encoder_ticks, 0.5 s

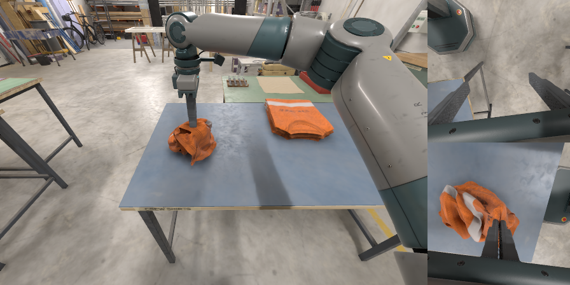R joints 110 5 -93 79 110 -92 -17, 602 72 1001, 0 0 -100, -100 0 0, 4. L joints 21 120 -1 115 125 -97 22, 347 517 1091, 0 0 -100, 0 100 0, 128. Torso joints 571. Base. Head 0 40. Camera 139 3 1305, 76 0 -65, 0 -100 0
3304,2106,989,2943,3300,996,1858,4,2287,3410,2039,3361,3467,949,2294,128,571,0,0,2048,2048,2504

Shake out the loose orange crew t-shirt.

3361,2088,1017,2842,3339,920,1795,0,2286,3409,2039,3361,3467,950,2295,128,571,0,0,2048,2048,2504
